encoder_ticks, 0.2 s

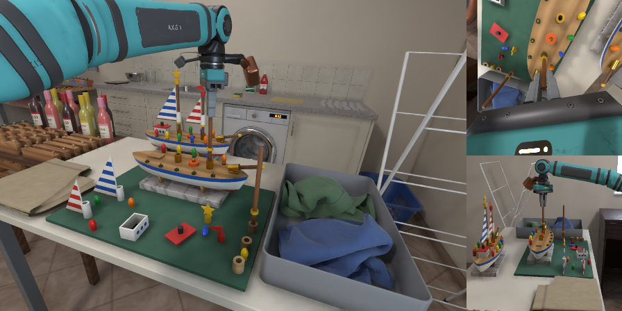R joints 3 21 60 0 98 48, 856 -35 297, 0 0 -100, 77 64 0, 11. Base. Camera 276 -338 443, 86 33 -40, 38 -92 5
2078,2288,2733,2051,3168,2589,11,0,0,2048

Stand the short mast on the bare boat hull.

2078,2287,2742,2051,3161,2590,0,0,0,2048
